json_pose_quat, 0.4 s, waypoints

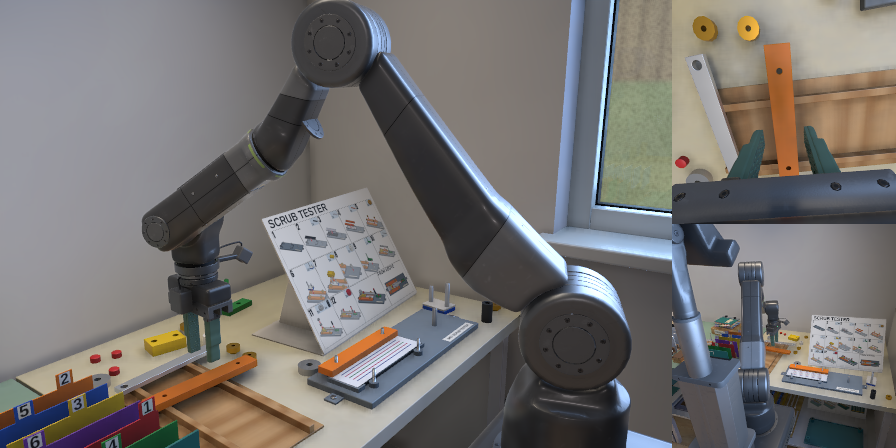R 606 111 80, 0 0 -100, -100 9 0, 43. Base. Camera -115 690 508, 59 -77 -24, -80 -61 -1
{"arm": {"position": [0.606, 0.111, 0.080], "rotation": [0.003, 0.676, -0.737, 0.000], "gripper": 0.043}, "base": [0.000, 0.000, 0.000]}

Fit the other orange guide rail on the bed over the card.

{"arm": {"position": [0.605, 0.111, 0.031], "rotation": [0.001, 0.676, -0.737, 0.001]}}
